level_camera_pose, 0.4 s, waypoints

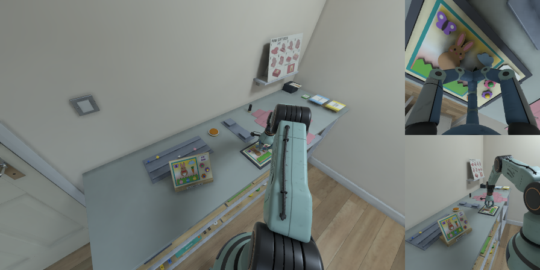R 394 750 664, -1 100 3, 71 -2 70, 0, tips 0 -6 132, 5 3 132, -6 3 132. Base. Camera 769, 0 68 73, 100 0 0
R599687416499600503571498570000t500500500i500500500m500500500 B500500500

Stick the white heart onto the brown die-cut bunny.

R599686416499600503571498571002t500510492i486492487m514492487
